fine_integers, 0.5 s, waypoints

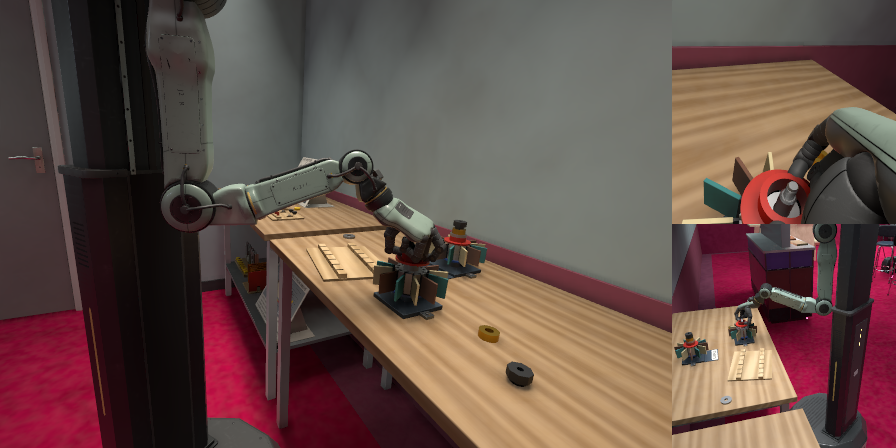R 455 292 115, 1 34 -94, 100 0 1, 26, tips 22 25 129, 22 88 130, 8 54 75, -14 51 68. Base. Camera 624 -440 372, -45 86 -24, 88 47 6
45468,29162,11495,-20349,-20415,-3632,2617,2247,2533,12879,2209,8752,13020,818,5368,7549,-1352,5129,6759,0,0,0

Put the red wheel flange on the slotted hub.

45419,29112,10820,-20195,-20240,-3784,1108,2298,3638,12589,2319,7760,12733,820,5371,7541,-1347,5045,6805,20,0,6
